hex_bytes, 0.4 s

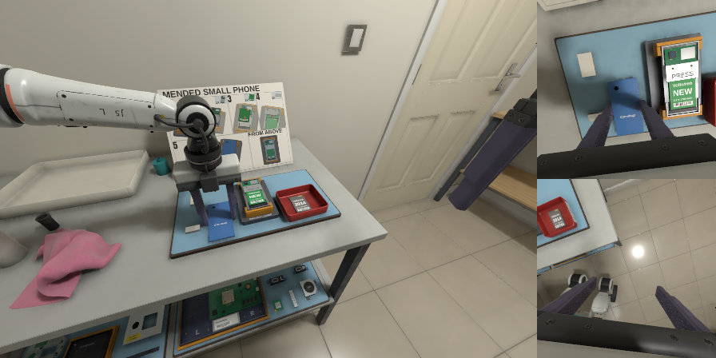R 337 178 175, 0 100 0, 98 0 -19, 128. L -126 368 320, 0 100 0, 96 0 28, 59. Base. Head 11 37. Camera 396, 0 61 79, 100 0 0

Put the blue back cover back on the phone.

80080080080080080000084B8BD5C28008008009F3800800800800800
